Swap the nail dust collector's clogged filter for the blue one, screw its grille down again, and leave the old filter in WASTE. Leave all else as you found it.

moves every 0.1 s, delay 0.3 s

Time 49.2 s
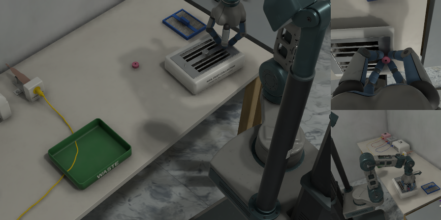C549 R554804594500600500600500499020t500480657i520500657m500519657r481500657e595721537

R500500500500445500500
R500500499500445500500
R500500499499445500500
R500500499499444500500
R500500499500444500500
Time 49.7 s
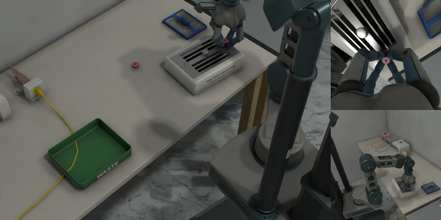C549 R555804594500600501552500586018t500481657i519500657m500518657r482500657e598721539

R500500499500445500500
R500500499500445500500
R500500499500445500500
R500500499500445499500
R500500499500445499500
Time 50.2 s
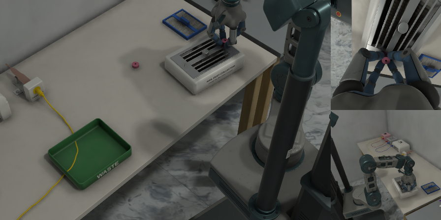C549 R554804594500600500453500588018t500481657i519500657m500518657r482500657e599721540

R500500499500445500500
R501500499500445500500
R501500499500445499500
R501500499500445499500
R501501499500445500500
